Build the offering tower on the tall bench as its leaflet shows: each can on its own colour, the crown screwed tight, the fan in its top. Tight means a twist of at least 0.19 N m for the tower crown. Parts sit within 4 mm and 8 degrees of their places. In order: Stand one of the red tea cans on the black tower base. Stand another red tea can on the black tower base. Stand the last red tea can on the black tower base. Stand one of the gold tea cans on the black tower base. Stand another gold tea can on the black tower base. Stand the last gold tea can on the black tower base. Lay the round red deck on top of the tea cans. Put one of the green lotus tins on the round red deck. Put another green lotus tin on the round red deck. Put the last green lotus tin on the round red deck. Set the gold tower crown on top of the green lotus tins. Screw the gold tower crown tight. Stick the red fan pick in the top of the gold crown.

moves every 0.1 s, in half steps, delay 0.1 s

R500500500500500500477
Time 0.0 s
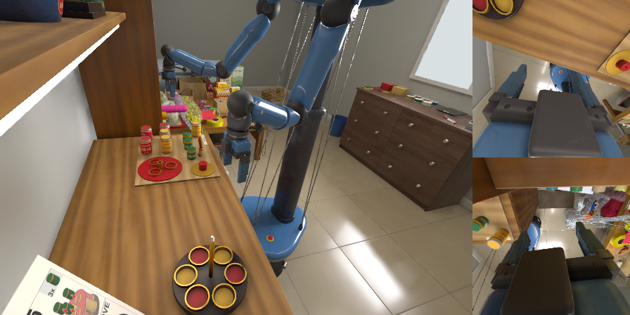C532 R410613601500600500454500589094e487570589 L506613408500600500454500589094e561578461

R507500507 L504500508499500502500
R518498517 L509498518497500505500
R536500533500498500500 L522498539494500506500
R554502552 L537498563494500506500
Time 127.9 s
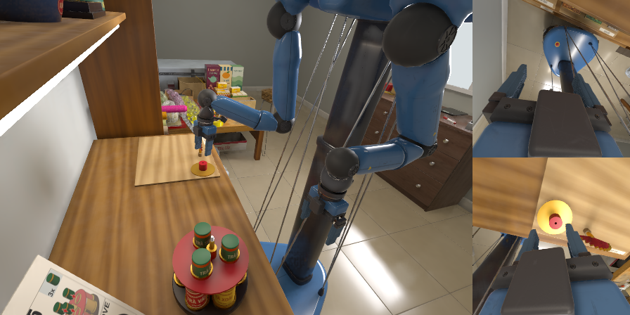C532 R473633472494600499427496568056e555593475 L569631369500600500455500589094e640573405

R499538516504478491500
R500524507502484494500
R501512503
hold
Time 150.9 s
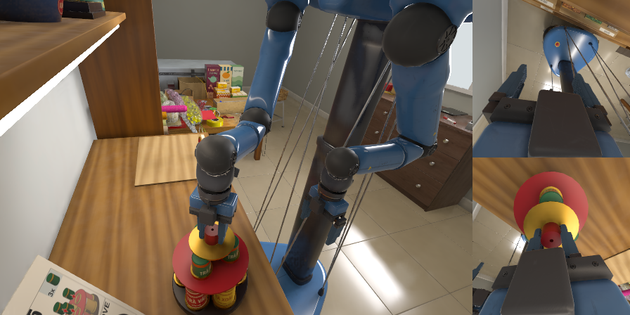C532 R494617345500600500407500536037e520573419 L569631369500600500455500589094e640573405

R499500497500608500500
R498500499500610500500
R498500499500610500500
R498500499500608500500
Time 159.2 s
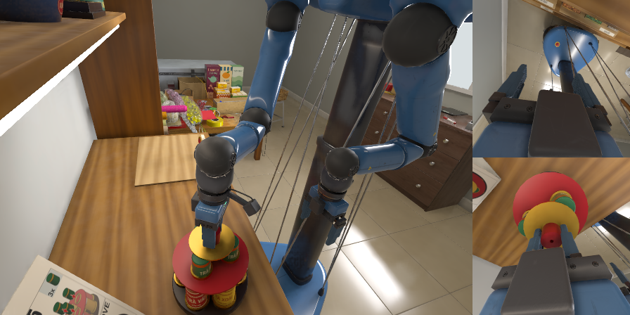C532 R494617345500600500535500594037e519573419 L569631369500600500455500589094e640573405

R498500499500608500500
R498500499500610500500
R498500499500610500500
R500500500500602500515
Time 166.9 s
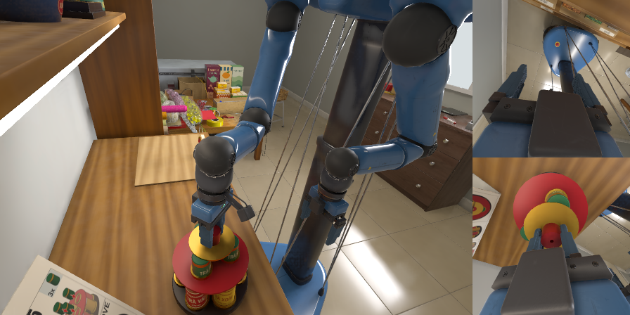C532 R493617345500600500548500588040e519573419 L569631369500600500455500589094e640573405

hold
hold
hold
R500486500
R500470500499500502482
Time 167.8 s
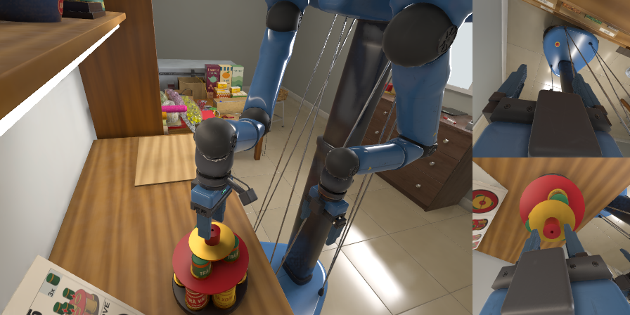C532 R492607346499600497542504591045e519572419 L569631369500600500455500589094e640573405

R456496560490466508500
R451500575492466509500
R454500585492466512500
R458500587493466514500
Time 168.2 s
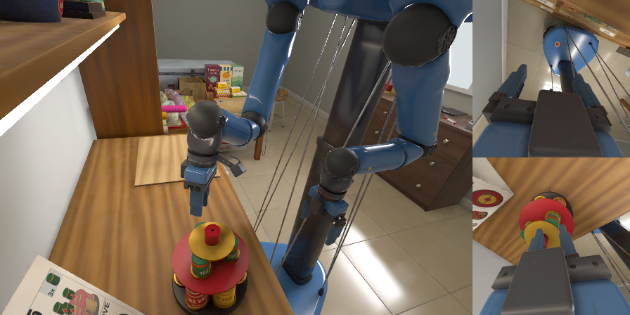C532 R483606360494599488517513598032e518580430 L568631369500600500455500589094e640573405

R464500589496468514500
R468500589497468515500
R471500591499468516500
R475500593501468517500
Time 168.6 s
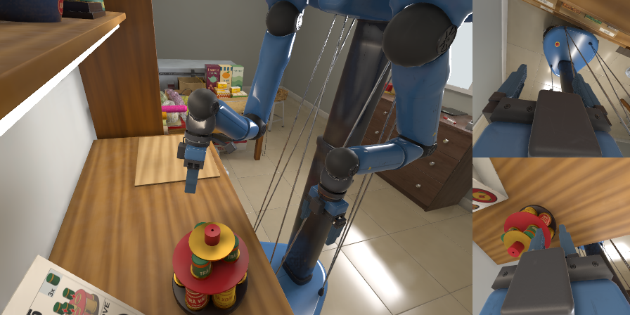C532 R475606380487597481490517598032e521588446 L568631369500600500455500589094e640573405

R477500595502468516500
R478500593503468517500
R479502594508468517500
R481502595509468515500
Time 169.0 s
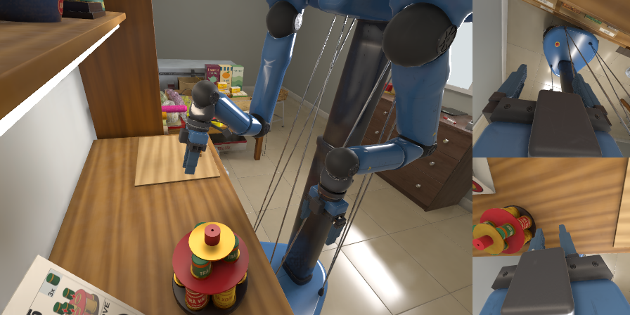C532 R470606400479595478464513593032e527592461 L568631369500600500455500589094e640573405

R481502595511468517500
R481504595512468515500
R481504595516470513500
R482504598516470513500
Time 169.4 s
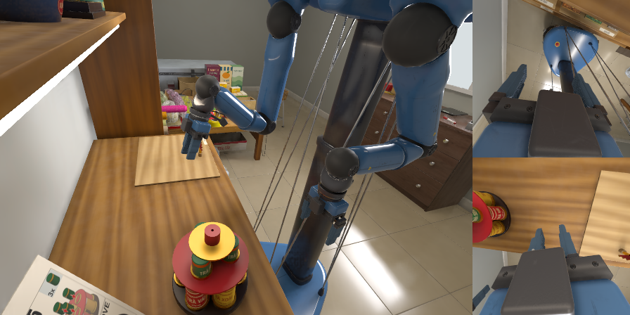C532 R466607422474594480442501581032e535594472 L569631369500600500455500589094e640573405

R482506598518470512500
R482508598521470509500
R484508597520470506500
R486510598521468504500
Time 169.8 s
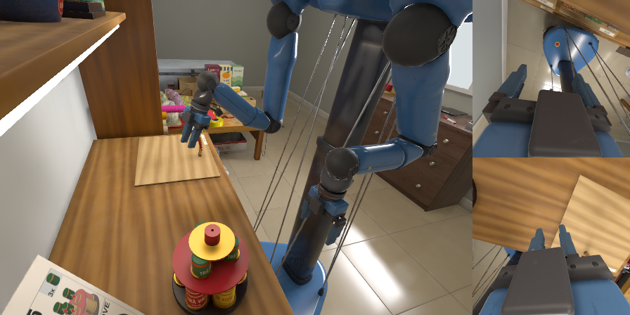C532 R462608443471595486425486565032e542594476 L569631369500600500455500589094e640573405

R486512598521468501500
R489512598520470499500
R493514598521470497500
R495516599520468494500
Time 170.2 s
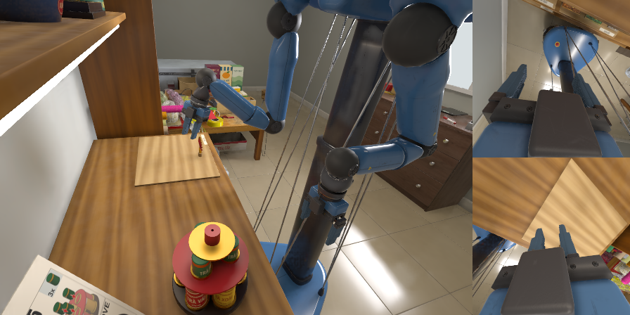C532 R460610465473596492412478542032e545594475 L568631369500600500455500589094e640573405

R500520598518468490500
R504524596517468489500
R510528595512468489500
R515532591510466488500
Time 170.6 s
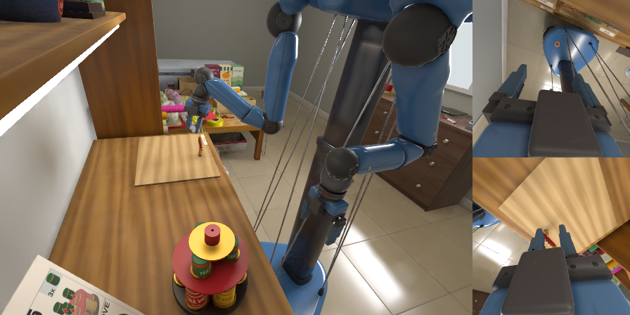C532 R460615486480598498403481516032e542594474 L568631369500600500455500589094e640573405

R518538579509466487500
R519542562504468486500
R515540543502468487500
R510536525500470488500
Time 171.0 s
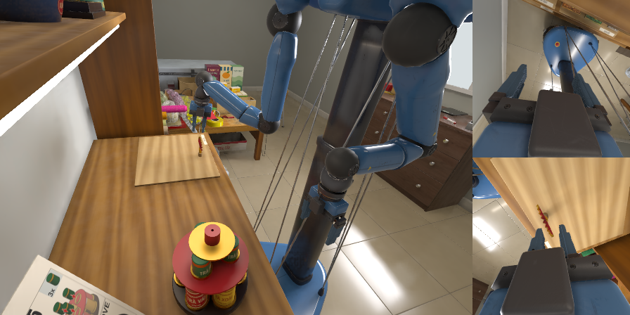C532 R465623502490599498401490491032e539594474 L569631369500600500455500589094e640573405

R507530512500474488500
R504522505501478491500
R502512501501488496500
hold
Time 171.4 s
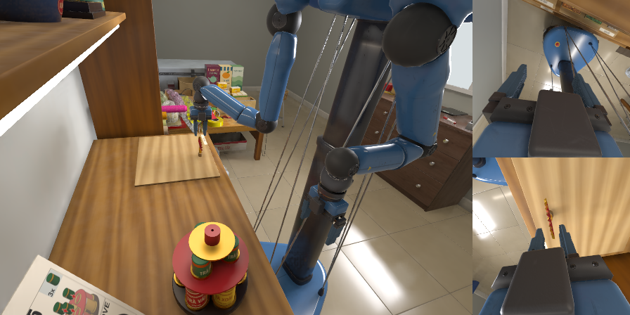C532 R466629504498600497404497472032e537594475 L568631369500600500455500589094e640573405

hold
hold
R500516500498500499500
R500538500
R500562500499500497500
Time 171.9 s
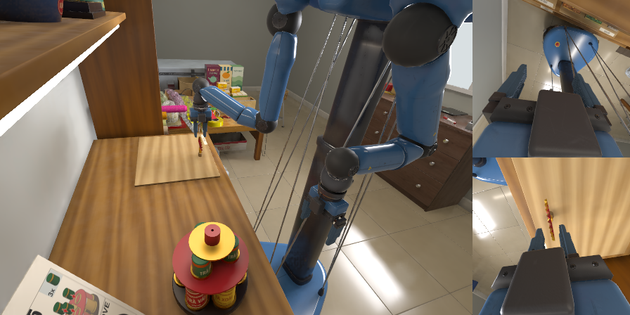C532 R466632504499600496404498472032e537594475 L569631369500600500455500589094e640573405

R500576500498500496500
R503574499498500496500
R502562501
R500540500
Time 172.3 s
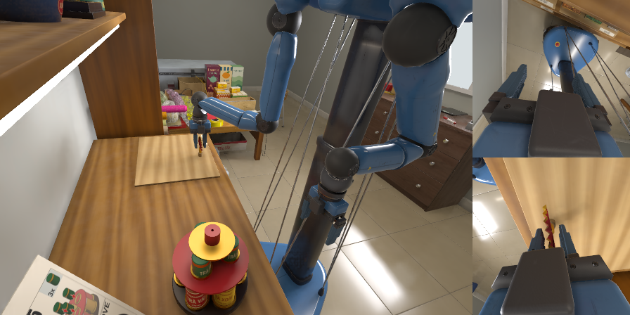C532 R466648504502600495404500472032e538594475 L568631369500600500455500589094e640573405

R500522500
R501510498
hold
hold
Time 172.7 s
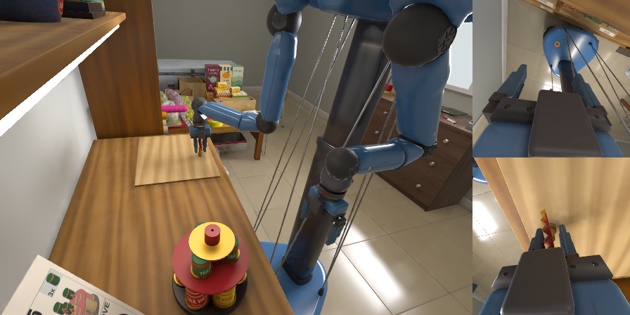C532 R466652504501600495404500472032e538594475 L568631369500600500455500589094e640573405

R500498500500500500468
hold
R499500502
hold
R500500500
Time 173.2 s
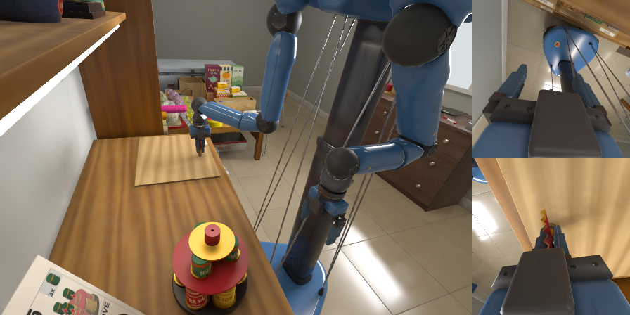C532 R466652504501600495404500472013e538594475 L568631369500600500455500589094e640573405

hold
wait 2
R500486500
R500470500
R499446494502500504500
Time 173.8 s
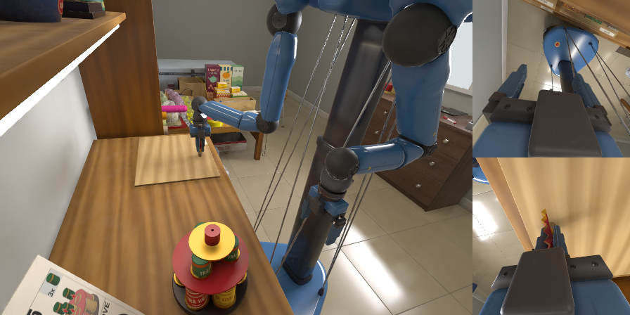C532 R466650504501600495404500472013e538594475 L568631369500600500455500589094e640573405

R499424487505502510500
R498412470505502515500
R498410451502504516500
R500420431500504514500
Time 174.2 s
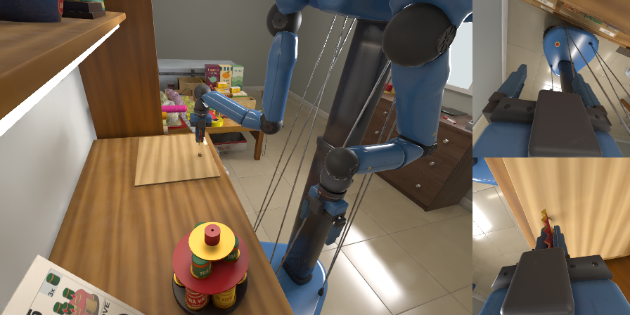C532 R465633499493600498404492473013e542594473 L568631369500600500455500589094e640573405

R500432419499502516500
R504442410496502517500
R506450403492502516500
R509458398488502514500
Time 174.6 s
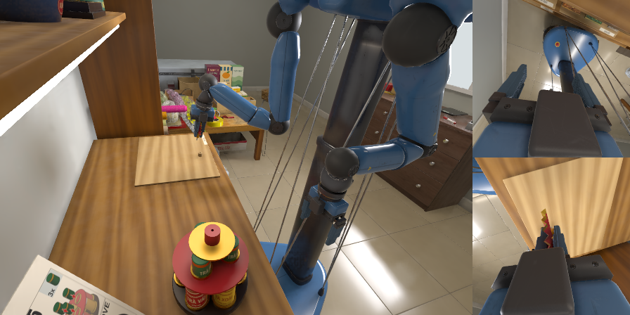C532 R466619481480598498405480475013e549593473 L568631369500600500455500589094e640573405

R511464395486502510500
R514468394485502509500
R515472393483500508500
R516476391482500505500
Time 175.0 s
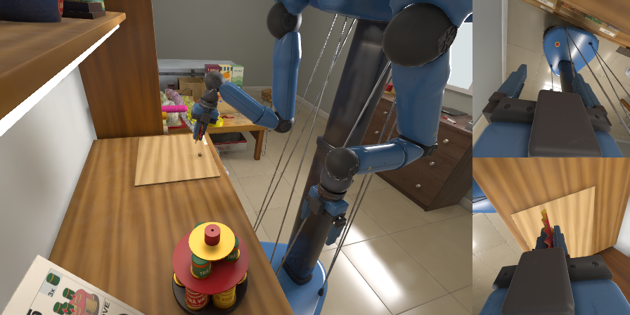C532 R469611459472595490407470479013e554593477 L569631369500600500455500589094e640573405

R519478391483500501500
R519480391482500498500
R520482389482500495500
R522486390486500493500
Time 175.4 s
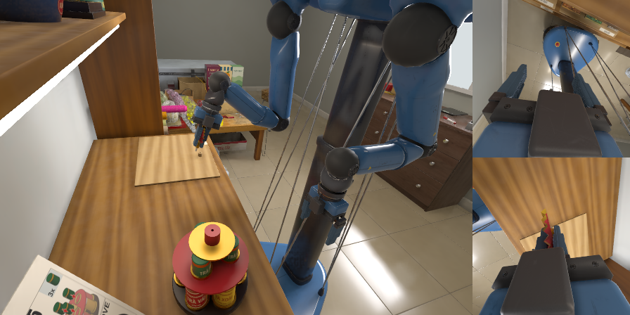C532 R473606435471593478407467483013e551593480 L569631369500600500455500589094e640573405

R523488391488500492500
R523490391489500491500
R523490391492502487500
R523490391494502487500
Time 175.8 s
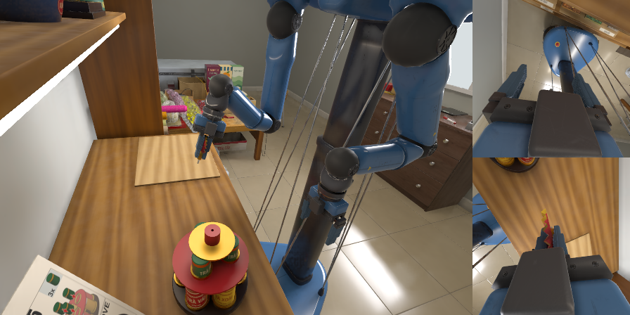C532 R478604412477593471405472486013e540594476 L568631369500600500455500589094e640573405

R523492391498500489500
R523494391500500488500
R524496394502502487500
R524496394503502488500
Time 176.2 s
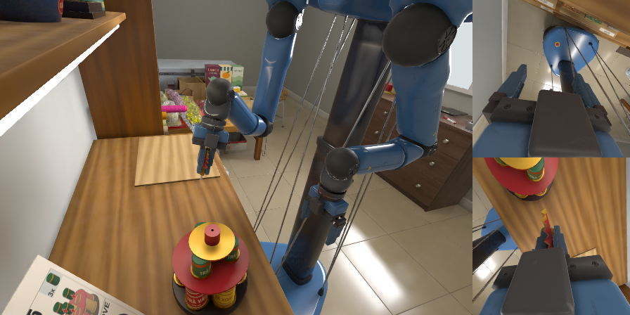C532 R483602388484594471403480488013e530593462 L568631369500600500455500589094e640573405

R526496395508502488500
R526498395509504489500
R525498397509504489500
R523498403511502490500
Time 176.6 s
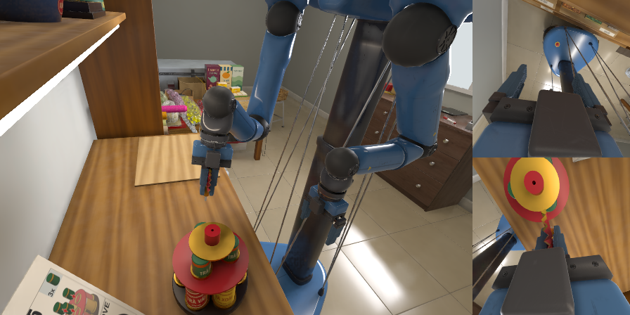C532 R488602365492597477401489489013e523587443 L568631369500600500455500589094e640573405

R521498413513502492500
R519500431512502493500
R516500450512504493500
R510504471510504495500
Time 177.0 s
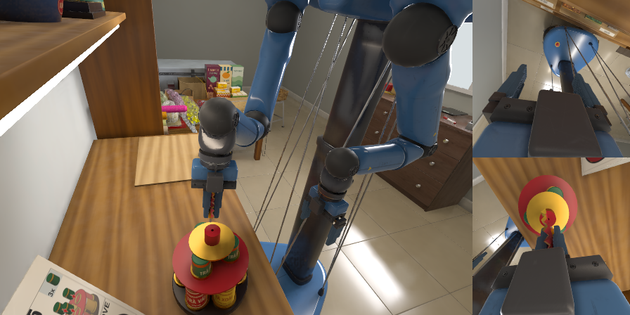C532 R492602348497599487401496490013e520577426 L568631368500600500455500589094e640573405

R505504484509502497500
R502504494507500497500
R501500498
hold
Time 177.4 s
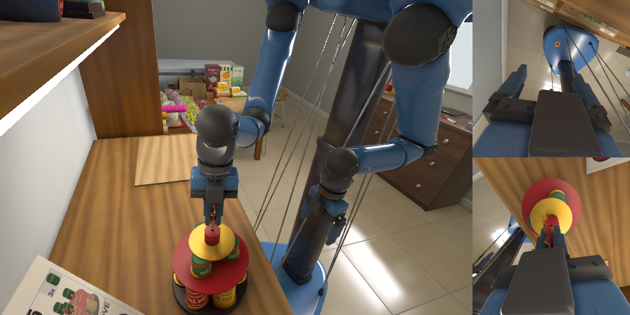C532 R493603345500600494400499492013e519573419 L568631369500600500455500589094e640573405

hold
R500500500
R500504500
R498508499503500499500
R498510499
R500510500
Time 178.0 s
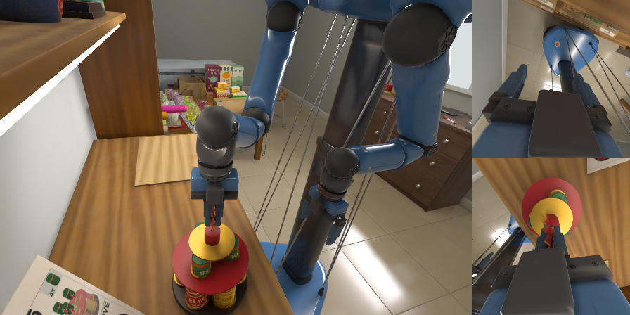C532 R493604345500600494400500492013e519572419 L569631369500600500455500589094e640573405

R500510500
R500510500
R500508500
R500510500
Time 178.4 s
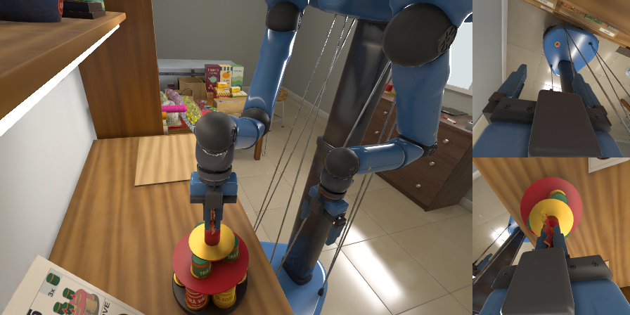C532 R493606345500600495400500492013e519573419 L568631369500600500455500589094e640573405

R500510500
R500508500500500500515
R500504500
R500502500
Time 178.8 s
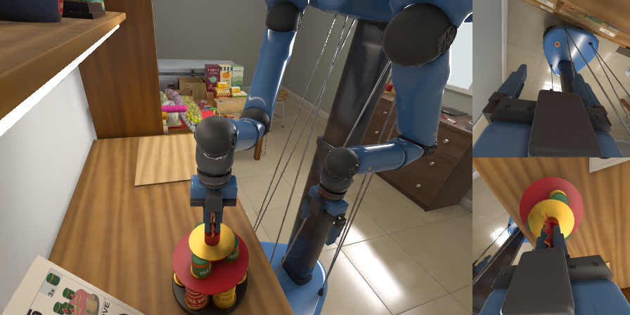C532 R493608345500600495400500492013e519573420 L568631369500600500455500589094e640573405

hold
hold
hold
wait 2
R500498500493500500500
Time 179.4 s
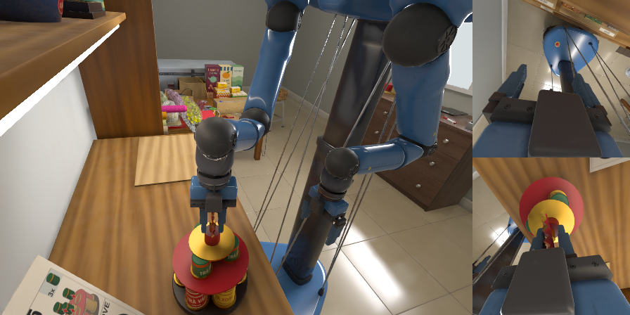C532 R493609345500600495400500492028e519573420 L568631369500600500455500589094e640573405

R501496498487500498500
R501492498478500497500
R500486500471500498500
R499478504466500497500
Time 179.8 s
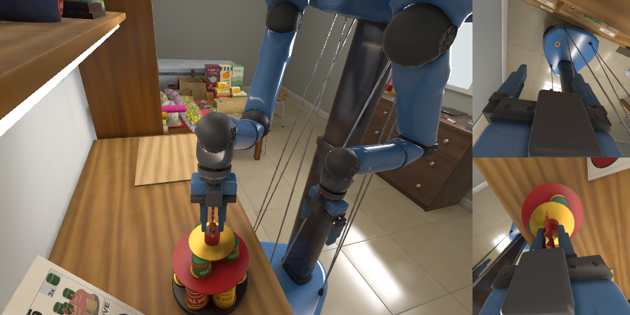C532 R494607344501598482400500492028e520576424 L568631369500600500455500589094e640573405

R498470511464500496500
R499462523462500496500
R498454537463500498500
R494448556464500496500
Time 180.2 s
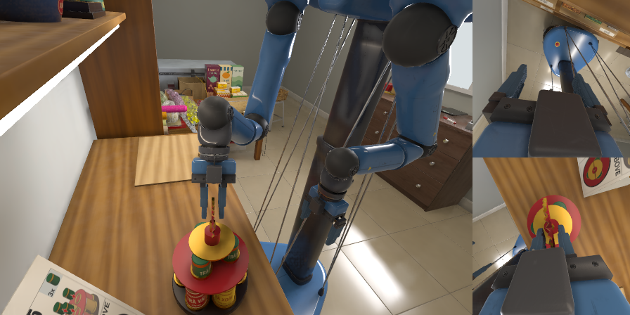C532 R493600348503590456400500492028e521584436 L568631369500600500455500589094e640573405

R494446575466500497540
R494454589475500498540
R493466595485500497540
R493482588494500498540
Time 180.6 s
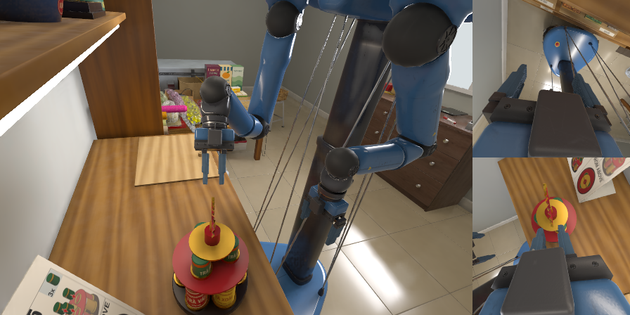C532 R492589365505578437400500492028e525590453 L568631369500600500455500589094e640573405

R493494572498500499540
R495498552500500500540
R495502533502498501534
R497502515
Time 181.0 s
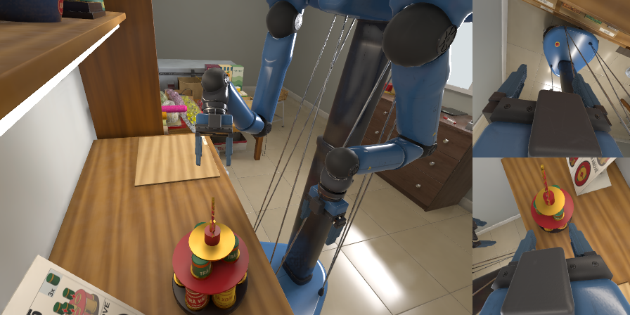C532 R491587380505576435400500492070e529593463 L568631369500600500455500589094e640573405

hold
hold
hold
hold
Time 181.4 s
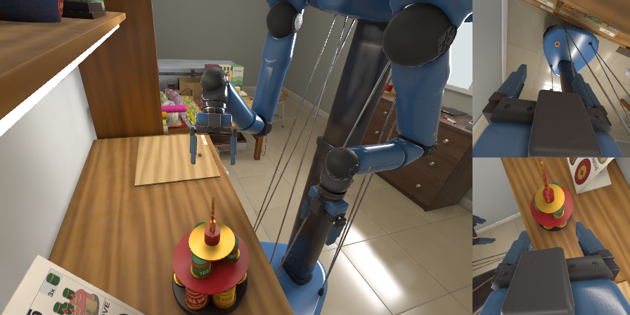C532 R490587381505576436400500491094e529593464 L568631369500600500455500589094e640573405

hold
hold
hold
hold
